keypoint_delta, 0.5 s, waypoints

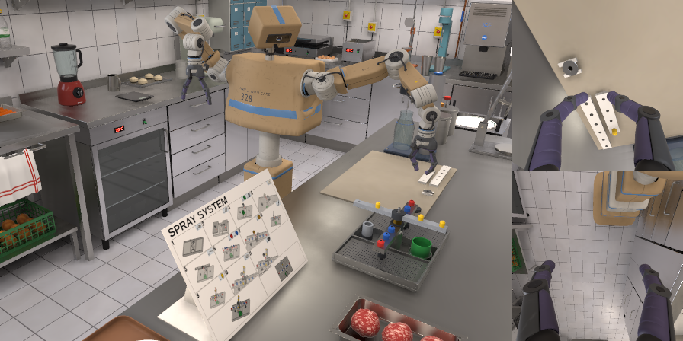R -251 484 1871, 0 100 0, 83 0 -56, 126, tips 0 -74 146, 0 74 147. L 660 689 1606, 7 100 7, -65 0 76, 28, tips 0 22 146, 0 -22 147. Base. Camera 774, 0 40 92, 100 -1 0

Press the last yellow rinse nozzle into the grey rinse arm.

R500500501500500500500500500 L500500501503500496497500502t500501500i500499499 B378499500
